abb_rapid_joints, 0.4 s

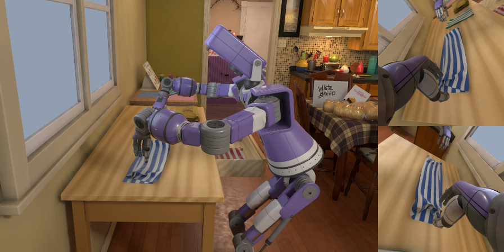R joints 91 65 -53 74 109 -81 -64, 530 -373 931, 0 0 -100, 39 92 0, 48, tips 15 15 124, 21 78 125, 4 79 125, -13 78 122. L joints 109 51 -79 90 104 -61 -35, 556 154 931, 0 0 -100, -36 93 0, 48, tips 15 -15 124, 21 -79 125, 4 -79 125, -13 -79 122. Torso joints 390. Base. Camera 387 1363 1450, -1 -95 -30, -100 0 2
T_ROB_R: MoveAbsJ [91.2,65.1,-52.6,73.7,108.8,-80.6,-63.7], vmax, fine, tool0;
T_ROB_R: g_MoveTo 48.0;
T_ROB_R: Set_thumb [14.9,15.5,124.3];
T_ROB_R: Set_index [21.1,78.4,125.4];
T_ROB_R: Set_middle [3.6,78.5,125.4];
T_ROB_R: Set_ring [-12.8,78.5,121.8];
T_ROB_L: MoveAbsJ [108.7,50.7,-79.2,90.3,103.8,-61.0,-35.3], vmax, fine, tool0;
T_ROB_L: g_MoveTo 48.3;
T_ROB_L: Set_thumb [14.9,-15.5,124.4];
T_ROB_L: Set_index [20.9,-78.6,125.3];
T_ROB_L: Set_middle [3.7,-78.9,125.3];
T_ROB_L: Set_ring [-12.7,-78.8,121.6];
Set_torso [389.6];
Set_base [0.0,0.0,0.0];

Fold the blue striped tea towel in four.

T_ROB_R: MoveAbsJ [88.4,68.0,-53.1,81.5,102.8,-67.8,-44.4], vmax, fine, tool0;
T_ROB_R: g_MoveTo 41.2;
T_ROB_R: Set_thumb [15.0,16.1,124.3];
T_ROB_R: Set_index [21.0,76.4,125.4];
T_ROB_R: Set_middle [3.7,77.0,125.4];
T_ROB_R: Set_ring [-12.8,74.1,121.8];
T_ROB_L: MoveAbsJ [111.1,49.8,-84.1,92.4,93.2,-53.5,-13.9], vmax, fine, tool0;
T_ROB_L: g_MoveTo 40.9;
T_ROB_L: Set_thumb [14.9,-16.1,124.4];
T_ROB_L: Set_index [20.9,-76.6,125.3];
T_ROB_L: Set_middle [3.8,-77.0,125.3];
T_ROB_L: Set_ring [-12.7,-75.6,121.6];
Set_base [-0.2,0.0,0.0];
